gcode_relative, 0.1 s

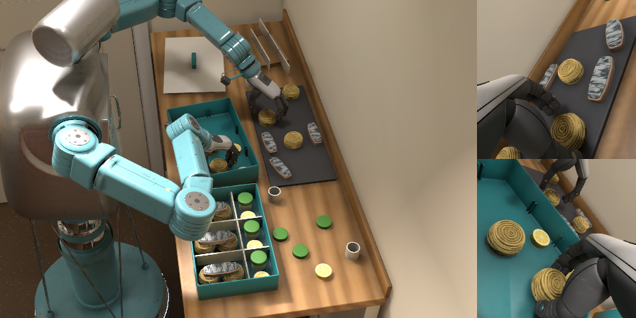R 419 -67 40, 0 0 -100, 92 38 0, 48, tips 15 16 124, 21 79 125, 4 79 125. L 593 122 49, 0 0 -100, -87 49 0, 67, tips 15 -5 125, 21 -88 125, 4 -87 126. Base. Camera 273 -1357 1386, 11 69 -71, 99 -15 0

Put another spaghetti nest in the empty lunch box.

T1 G91 G1 X-0.1 Y-0.4 Z-1.3 A0.0 B0.0 C0.0 S33.3
T2 G91 G1 X0.0 Y0.0 Z-2.7 A0.0 B0.0 C0.0 S67.2
